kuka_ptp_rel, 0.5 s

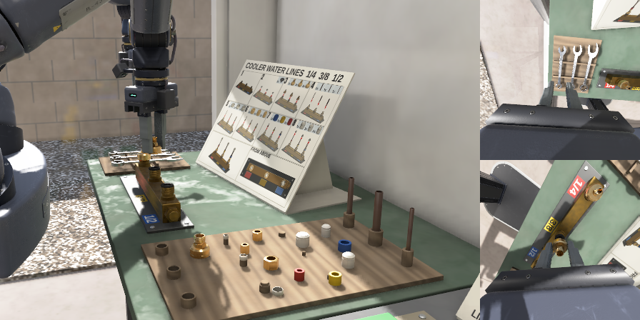R joints -25 66 35 85 -52 64 -48, 382 156 897, 0 0 -100, 77 64 0, 30. L joints 27 24 -10 90 -14 56 -29, 409 492 950, 0 0 -100, 0 -100 0, 24. Torso joints 530. Base. Camera 195 -843 1131, 34 91 -26, 94 -35 1

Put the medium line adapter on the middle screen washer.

R: PTP_REL {A1 2.16, A2 2.79, A3 2.67, A4 0.46, A5 -4.44, A6 0.16, A7 -15.91}
R: GRIP(0.4)
L: PTP_REL {A1 -0.02, A2 -0.07, A3 0.00, A4 -0.01, A5 0.00, A6 0.08, A7 -0.01}
